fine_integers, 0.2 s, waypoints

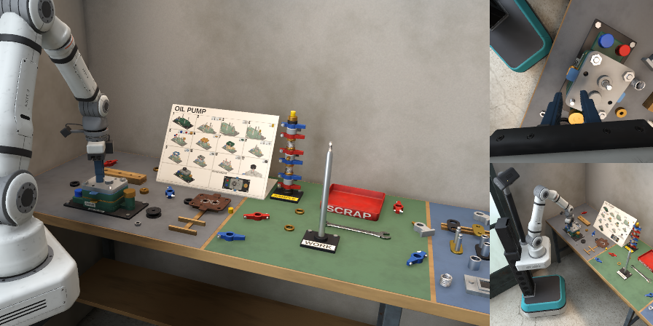R 383 272 927, 0 1 -100, 49 87 1, 28. Base. Camera -112 -967 1459, 62 70 -35, 76 -65 3
38315,27154,92701,-7956,-30365,-135,2805,0,0,0

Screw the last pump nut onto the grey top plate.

41432,18022,91231,4325,-31143,4,2805,-3,0,0
